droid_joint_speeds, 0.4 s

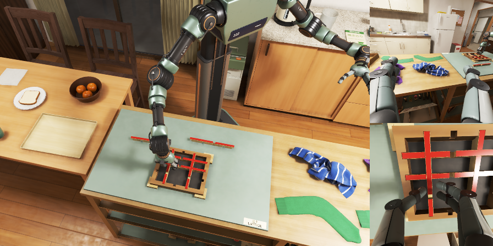R joints 6 53 58 61 -84 -72, 372 -617 69, -6 14 -99, 70 71 6, 19, tips 0 -19 145, 12 18 147, -12 18 146. L joints 17 40 65 122 -74 -1, 591 346 282, 52 -85 -11, -85 -52 1, 126, tips 0 75 145, 12 -74 147, -12 -74 147. Torso joints 826. Base. Camera 981 -907 1290, -51 32 -80, 53 85 0

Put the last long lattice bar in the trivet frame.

[-1.03, 0.52, 1.21, 0.23, 0.77, 0.34, 0.80, 0.000, 0.000, 0.000, 0.000, 0.000, 0.000, 0.000, 0.000, 0.000, 0.01, -0.01, -0.01, -0.01, -0.01, 0.00, 0.00, 0.000, 0.000, 0.000, 0.000, 0.000, 0.000, 0.000, 0.000, 0.000, 0.000, 0.000, 0.000, 0.000]
